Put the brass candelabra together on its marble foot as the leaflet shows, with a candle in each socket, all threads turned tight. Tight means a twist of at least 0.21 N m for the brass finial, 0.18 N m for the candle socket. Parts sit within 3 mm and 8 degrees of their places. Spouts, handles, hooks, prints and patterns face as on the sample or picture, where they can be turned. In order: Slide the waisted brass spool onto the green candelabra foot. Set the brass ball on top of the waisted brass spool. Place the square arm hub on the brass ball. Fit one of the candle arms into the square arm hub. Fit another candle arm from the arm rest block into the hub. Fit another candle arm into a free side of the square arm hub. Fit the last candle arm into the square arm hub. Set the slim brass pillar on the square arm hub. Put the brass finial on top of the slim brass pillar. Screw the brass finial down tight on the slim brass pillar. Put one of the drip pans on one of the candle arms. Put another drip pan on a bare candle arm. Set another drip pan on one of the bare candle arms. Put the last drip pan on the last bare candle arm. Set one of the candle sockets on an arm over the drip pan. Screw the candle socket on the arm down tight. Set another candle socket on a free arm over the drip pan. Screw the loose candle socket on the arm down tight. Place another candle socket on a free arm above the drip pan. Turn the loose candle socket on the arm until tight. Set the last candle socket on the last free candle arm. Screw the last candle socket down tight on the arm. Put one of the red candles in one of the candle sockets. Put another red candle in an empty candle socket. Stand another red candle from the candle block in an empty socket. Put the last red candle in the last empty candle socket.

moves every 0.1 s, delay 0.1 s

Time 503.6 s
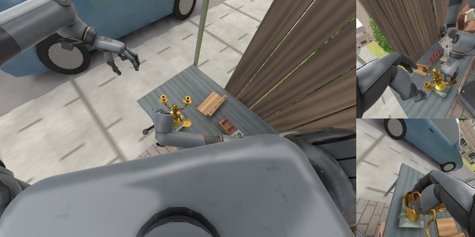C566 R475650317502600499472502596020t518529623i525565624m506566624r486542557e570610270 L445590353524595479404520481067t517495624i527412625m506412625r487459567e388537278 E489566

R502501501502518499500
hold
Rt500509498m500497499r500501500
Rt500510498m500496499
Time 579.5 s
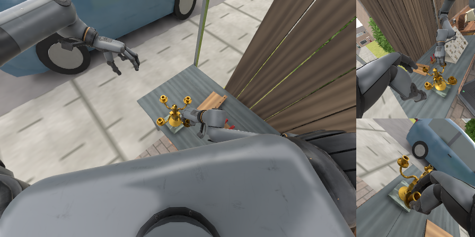C566 R514651313494600500429496570018t514529623i525564624m506564625r487542558e613584258 L445591352524595479404520481067t517495624i527412625m506412625r487459567e387536278 E489566

R501499500500523500500t509530488r500501499
R502499500500509500500
hold
hold
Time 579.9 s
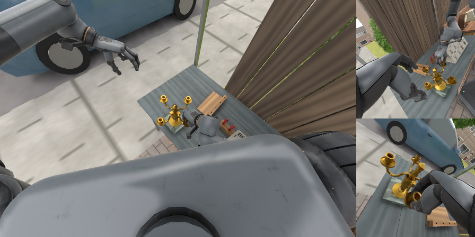C566 R515651314494600501457496590018t513530623i525564624m506565625r486542557e606594246 L445591353524595479404520481067t517495624i527412625m506412625r487459567e388536278 E489566

Rt511530488
hold
R501499500500502499500
R501500500499511500500
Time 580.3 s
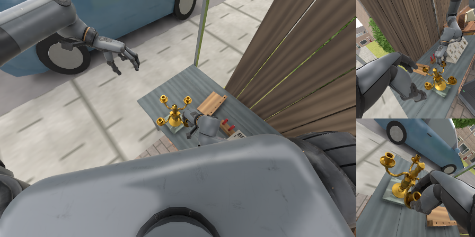C566 R515651314494600501457496590018t514530623i525564625m506565625r486543557e605594245 L445591352524595479404520481067t517495624i527412625m506412625r487459567e388536278 E489566

R500500500499521500500e479516484
R500499500499525500500
R500499500499524500500
R501499500499516500500t511531487
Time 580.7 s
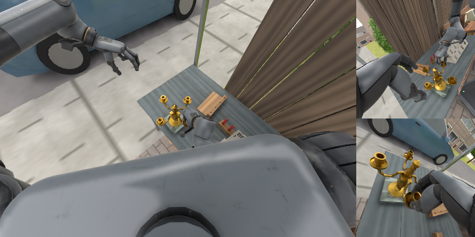C566 R514652314494600501480498598018t514530623i525564625m506565625r486543557e598599240 L445591352524595479404520481067t517495624i527412625m506412625r487459567e387537278 E489566

hold
R502500500500502499500
Rt513531487
hold
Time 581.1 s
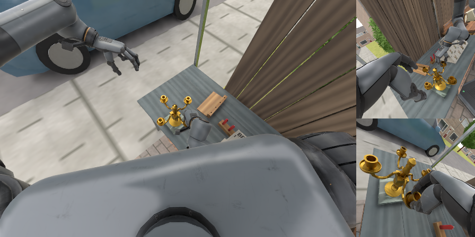C566 R514652314495600501493499600018t513530623i525564625m506565625r486543557e593602237 L445591352524595479404520481067t517495624i527412625m506412625r487459567e388537278 E489566

hold
R501499500500510500500
R501500500499519500500
R501500500499515500500t514531487i499484494
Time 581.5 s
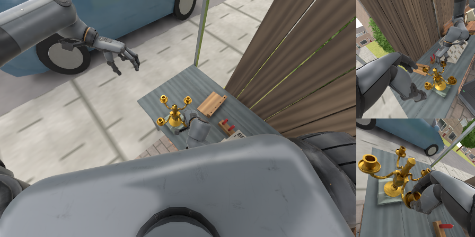C566 R514652314495600501498499600018t514530623i525564625m506564625r486543557e591603236 L445591352524595479404520481067t517495624i527412625m506412625r487459567e388537278 E489566

hold
R502500500
Rt507529488m500482492
Rt501527489
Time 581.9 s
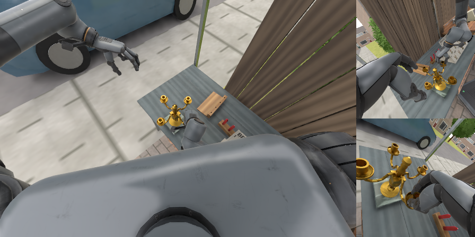C566 R514652314495600501511499599015t524532623i525563624m506565625r486543557e587605234 L445591352524595479404520481067t517495624i527412625m506412625r487459567e388537278 E489566

Rt501521492i499489496m500486494
Rt500507498i500496499m500495498
Rt501500500i500501500m500501500
Rt501499500i500501500m500501500
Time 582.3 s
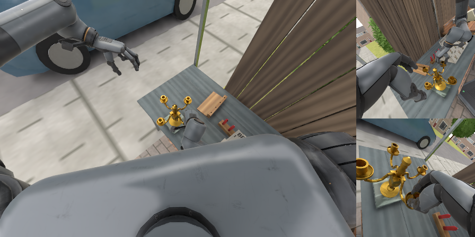C566 R514652314495600501511499599016t523531623i525563624m506565625r486543557e587605234 L445591352524595479404520481067t517495624i527412625m506412625r487459567e388537278 E489566

Rt501498500i500502500m500501500
Rt500498500i500501500m500501500
Rt499494500i500504500m500505500r500499502
Rt495487500i501511499m500510499r500499505
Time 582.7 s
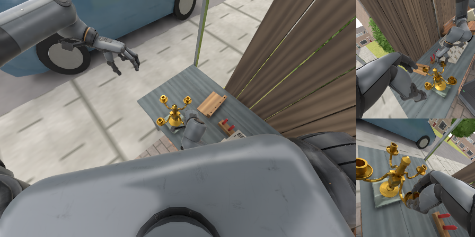C566 R514652314495600501512499599022t524529623i525567625m506567625r486543557e586605234 L445591352524595479404520481067t517495624i527412625m506412625r487459567e387537278 E489566

Rt495488500i501515499m500510499r500499505
Rt495492500i501509500r500499506
Ri500502500r500499505
Rt498499500r500499504
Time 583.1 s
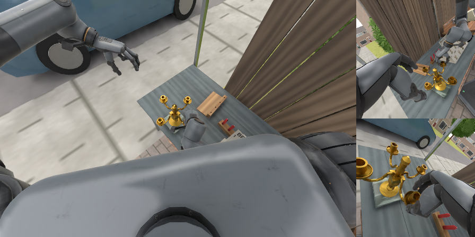C566 R515652314495600501512500599046t519517623i527580624m506578624r487541562e586605234 L445591352524595479404520481067t517495624i527412625m506412625r487459567e387537278 E489566

Ri500499500
Rr500500501
Rr500500501
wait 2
R500500500501488500500
R501500500501475500500e533485516
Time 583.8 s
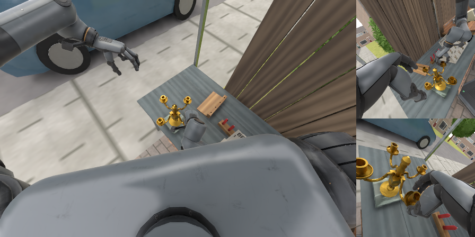C566 R514652314495600501511500599047t517516623i526579624m506578624r487540567e586605234 L445591352524595479404520481067t517495624i527412625m506412625r487459567e387537278 E489566

R502500500501470500500
R502499501501472501500
R502499501501483501500
R500499500500494500500
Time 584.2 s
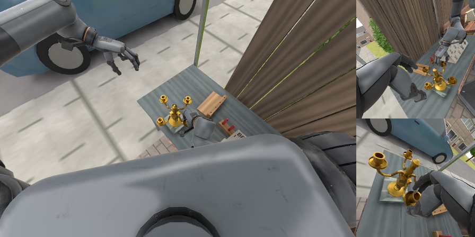C566 R515651314494600501473498596047t517516623i526579624m506579624r487540567e600598241 L445590352524595479404520481067t517495624i527412625m506412625r487459567e387536278 E489566

R499500499
R499500499500500500500
hold
Rt500503500i500498500m500498500
